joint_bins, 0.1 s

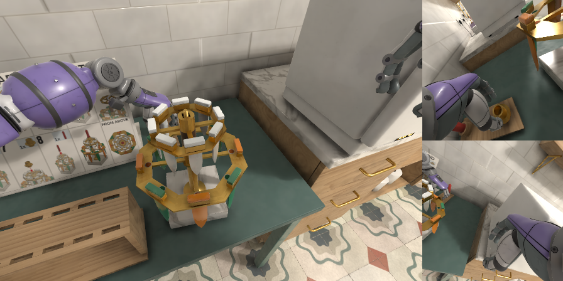R joints 101 52 -23 124 76 -112 38, 459 -221 1074, 0 0 -100, 97 25 0, 41, tips 15 19 124, 23 75 125, 7 75 126, -10 40 66. L joints 102 48 -71 73 97 -57 -36, 626 232 814, 0 0 -100, -61 79 1, 45, tips 15 -17 125, 24 -77 125, 7 -77 126, -10 -40 66. Torso joints 334. Base. Camera 192 12 1216, 70 10 -71, 14 -99 0

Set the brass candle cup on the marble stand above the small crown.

128 128 128 128 128 128 128 109 128 128 128 128 128 128 128 128 128 128 128 128 125 128 129 127 128 131 127 121 128 128 128 128 128 128 128 128 128 128 128 128 128 128 128 128
